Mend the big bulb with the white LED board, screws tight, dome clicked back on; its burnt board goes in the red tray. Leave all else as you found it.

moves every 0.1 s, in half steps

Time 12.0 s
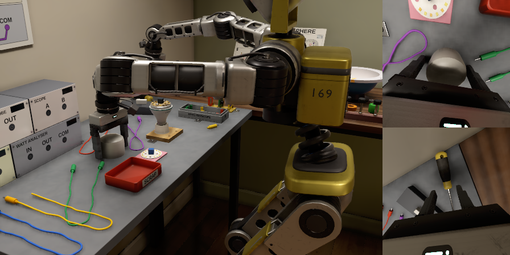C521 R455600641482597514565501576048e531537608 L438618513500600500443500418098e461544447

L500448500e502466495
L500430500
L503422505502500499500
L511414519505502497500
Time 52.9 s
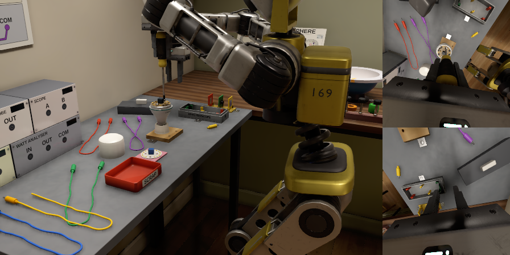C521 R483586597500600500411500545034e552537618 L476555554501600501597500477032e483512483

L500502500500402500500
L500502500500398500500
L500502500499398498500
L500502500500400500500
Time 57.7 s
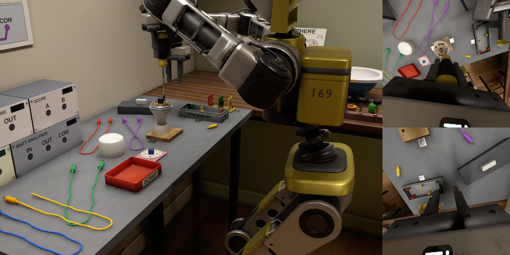C521 R483586597500600500411500545034e552537618 L476555554500600501588499548032e485509482

L500502500500400500500
L500502500500400500500
L498502501500400500500
L498502501500400500500
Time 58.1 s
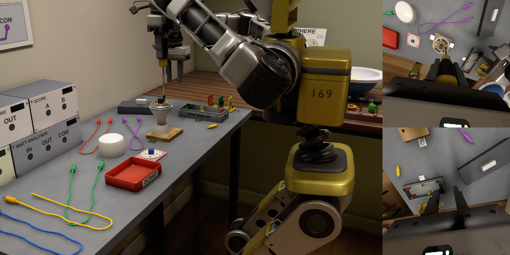C521 R483586597500600500411500545034e552537618 L476555554499600501523499597032e488506482

L500502500500400500500
L500502500500400500500
L500502500500400500500
L500502500500400500500
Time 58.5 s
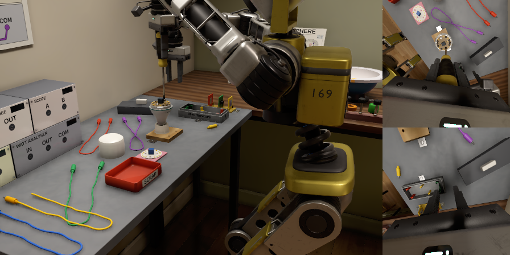C521 R483586597500600500411500545034e552537618 L476555554499600500451499587032e490504483

L500502500500402500500e520484504
L500502500500402500500
L500502500500406500500
L500502500500440500500
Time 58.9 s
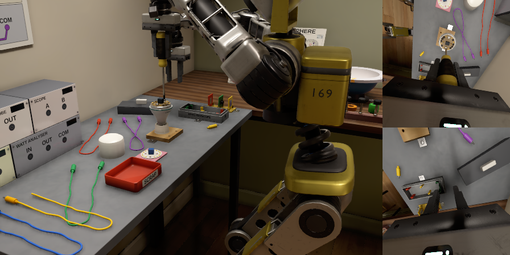C521 R483586597500600500411500545034e552537618 L476555553499600500407499536032e494501484

hold
hold
hold
L500500500500506500500
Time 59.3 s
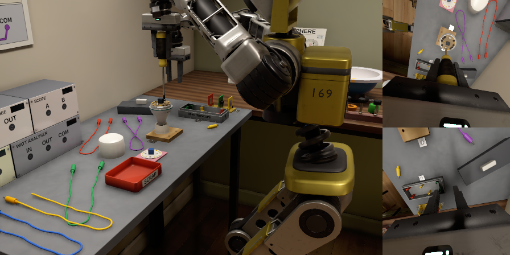C521 R483586597500600500411500545034e552537618 L476555553499600499405499533032e495501484

L500500500500512500500
L500496500500510500500
L500494500
L500490500
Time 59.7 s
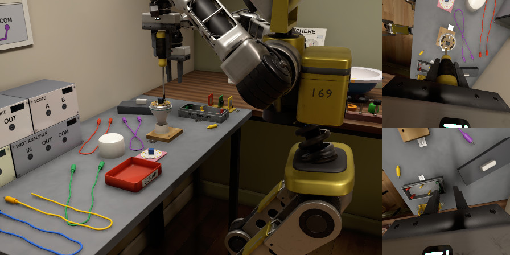C521 R483586597500600500411500545034e552537618 L476554554499600499407500538032e494501484

L500484500
L499476498500502500500
L497472493500504500500
L488480475500510500500
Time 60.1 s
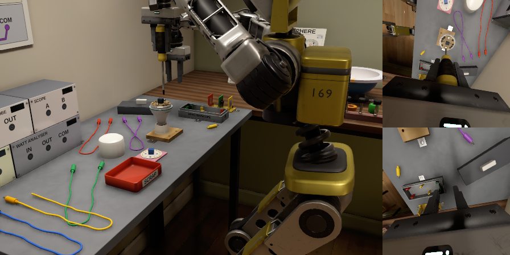C521 R483586597500600500411500545034e552537618 L475549552499600499408500540032e495500484

L478490457500512500500
L476500454500510500500
L481502465500514500500
L489502481500548500500
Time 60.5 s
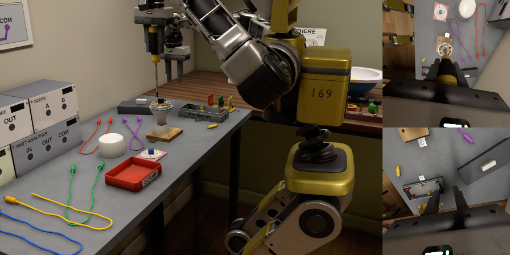C521 R483586597500600500411500545034e552537618 L471549544499600500414499551032e491497475

L497500495500584500500
L500500500500600500500
L500500500500604500500
L500500500500606500500
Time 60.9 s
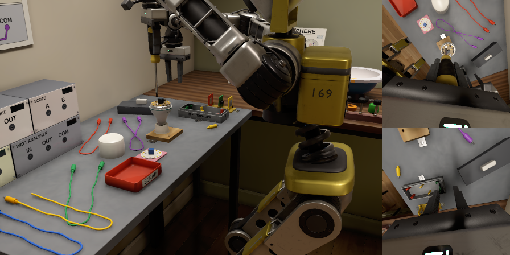C521 R483586597500600500411500545034e552537618 L471549544499600500472499596032e487500473

L500500500500606500500
L502498499500604500500e488512497
L503498501500604500500
L501500502500606500500
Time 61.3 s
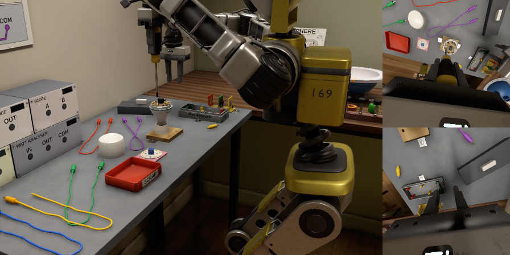C521 R484586597500600500411500545034e552537618 L471549544499600501548500588032e483503473

L498500501500606500500
L500500500500606500500
L502498499500604500500
L500500500500604500500
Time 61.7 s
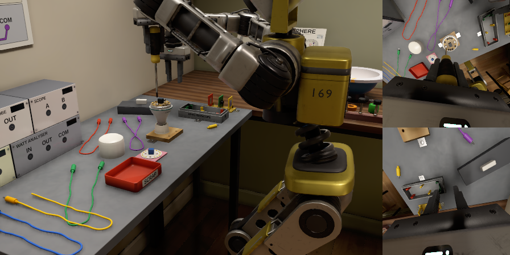C521 R483586597500600500411500545034e552537618 L471549544500600501596500528032e480507473

L499500498500606500500e492510502
L500500500500606500500
L502498499500606500500
L502500499500606500500
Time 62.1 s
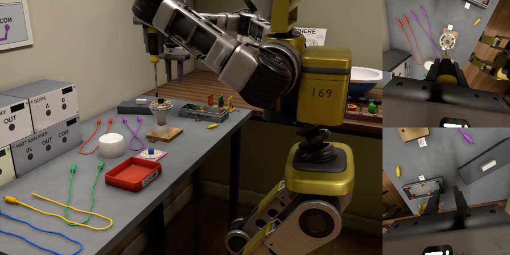C521 R483586597500600500411500545034e552537618 L471549544501600501588500452032e479510473

L500500500500604500500
L500500500500604500500
L501498502500606500500
L502498499500606500500
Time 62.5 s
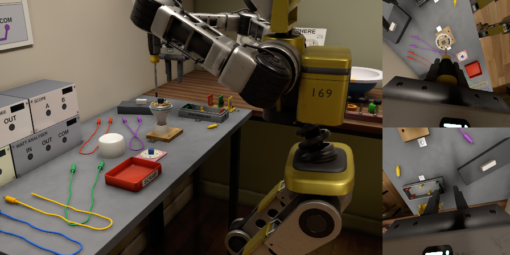C521 R483586597500600500411500545034e552537618 L471549544501600500528500404032e477513474

L500500500500606500500
L499500498498606501500e502502504
L500500500498598501500e507490501
L501498502500562500500
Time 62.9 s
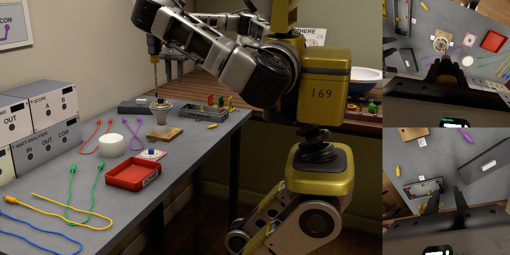C521 R483586597500600500411500545034e552537618 L471549544500600499457499410032e477514475

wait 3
L500498500500500500500
hold
hold
L502516499500504500500
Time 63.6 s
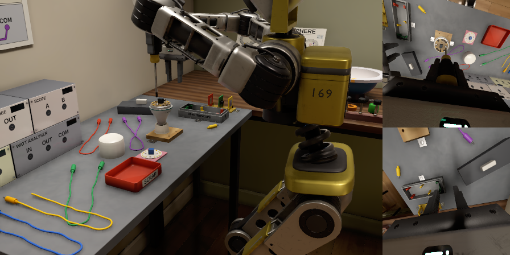C521 R483586597500600500411500545034e552537618 L471549544500600499453499412032e477514475

L502532499500506500500
L499532498500510500500
L498522501500504500500
L501512502500462500500
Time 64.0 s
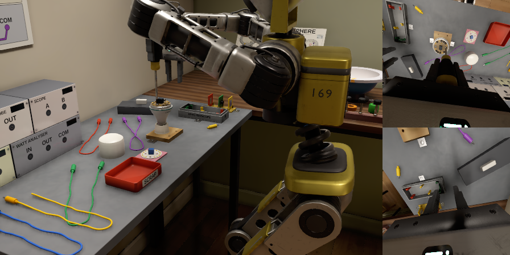C521 R483586597500600500411500545034e552537618 L471555544500600499449500414032e475516474

L500504500500416500500
L500502500500394500500e506482495
L500502500500388500500
L501502502500388500500
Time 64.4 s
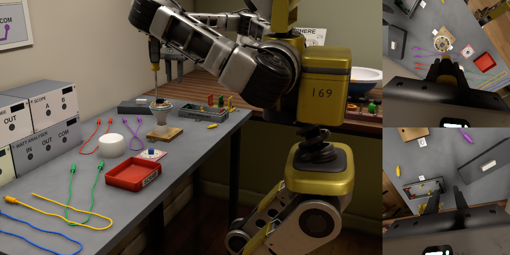C521 R483586597500600500411500545034e552537618 L471555544501600500517500402032e476514473

L501502502500390500500
L501502502500390500500
L500502500500390500500
L498502501500390500500e512480497
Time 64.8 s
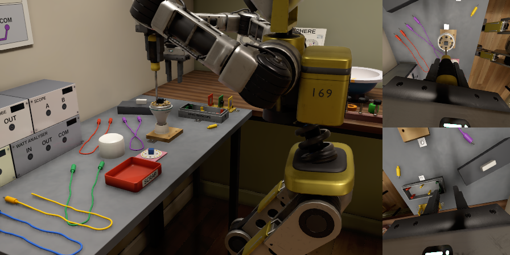C521 R483586597500600500411500545034e552537618 L471555544500600501584500446032e478511472

L498502501500388500500
L501502502500388500500
L500502500500390500500
L500502500500390500500
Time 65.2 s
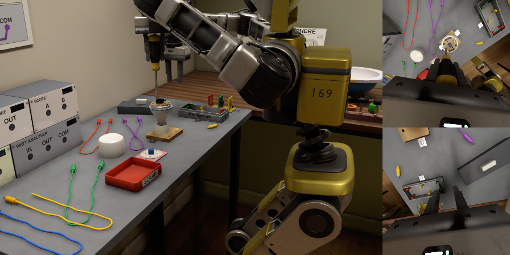C521 R483586597500600500411500545034e552537618 L471555544500600501597500525032e480507472

L500502500500390500500e518478501
L500502500500390500500
L500502500500390500500
L500502500500390500500
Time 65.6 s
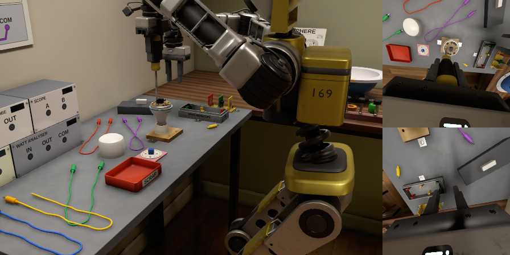C521 R484586597500600500411500545034e552537618 L471555544499600501547499588032e484502472

L500502500500388500500
L500502500500388500500
L500502500500390500500e527478510
L500502500500390500500
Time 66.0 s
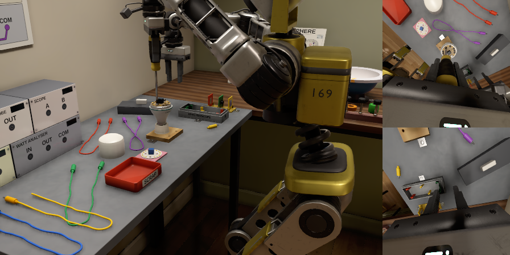C521 R483586597500600500411500545034e552537618 L471555544499600500467499594032e488498473

L500502500500390500500
L500502500500390500500e514492507
L500502500500400500500
L500494500500450500500
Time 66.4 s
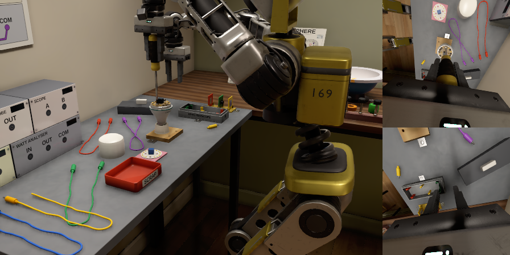C521 R483586597500600500411500545034e552537618 L471555543499600500410499543032e492495475

L500488500500512500500
L500488500500564500500
L500494500500596500500
L501498502500608500500
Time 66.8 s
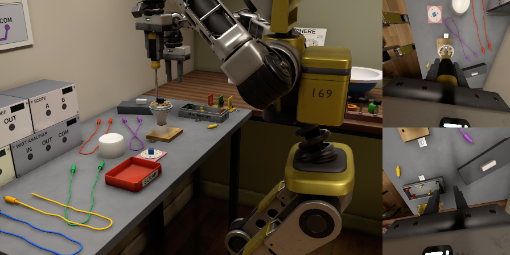C521 R483586597500600500411500545034e552537618 L471554544499600500431500572032e490497474

L498500501500610500500
L500500500500612500500
L500498500500612500500
L500498500500612500500
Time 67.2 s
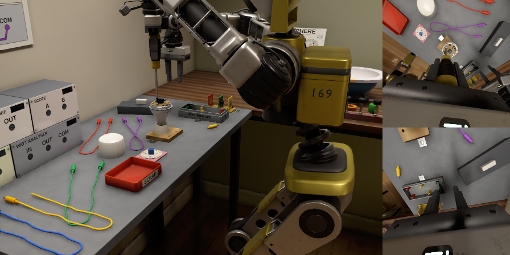C521 R483586597500600500411500545034e552537618 L471554544499600500507500600032e485501473

L501500502500612500500
L500500500500612500500e490510498
L500498500500610500500
L502498499500610500500
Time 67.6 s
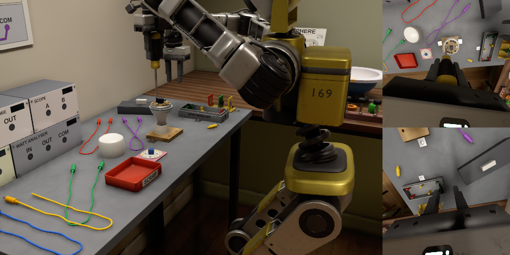C521 R483586597500600500411500545034e552537618 L471554544499600501578500562032e482504472

L500500500500612500500
L500500500500612500500
L502500499500612500500e490514502
L503500501500612500500
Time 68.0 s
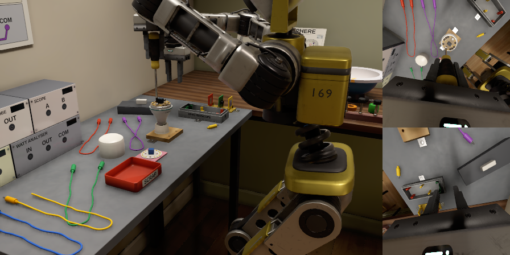C521 R483586597500600500411500545034e552537618 L471554544500600501599500484032e479508472

L500498500499612498500
L500500500499612498500
L500500500500612500500
L502500499500612500500
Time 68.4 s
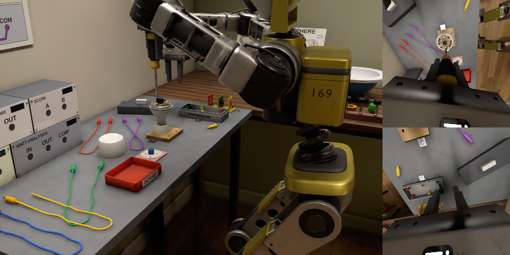C521 R483586597500600500411500545034e552537618 L471554544501600500554500416032e477513473

L502500499500612500500
L500500500500612500500e497508503
L500500500500604500500
L500506500500572500500
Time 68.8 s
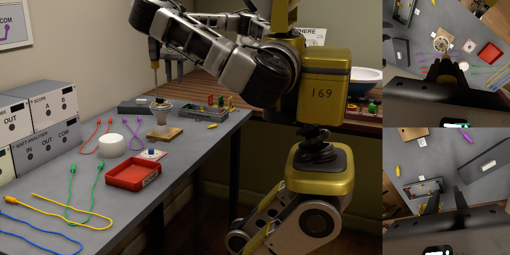C521 R483586597500600500411500545034e552537618 L471554544501600499476500403032e476515474

L500514500
L500510500500468500500
L501502502500418500500
L501502502500396500500
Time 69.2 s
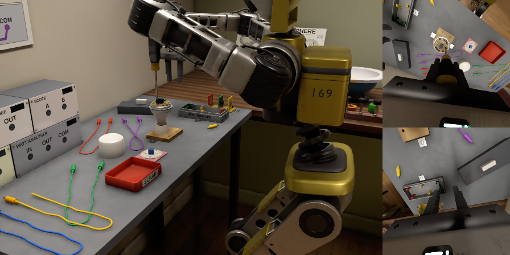C521 R483586597500600500411500545034e552537618 L471555544501600500491500400032e475515474

L501502502500392500500
L500502500500394500500
L500502500500394500500e509482496
L498502501500392500500
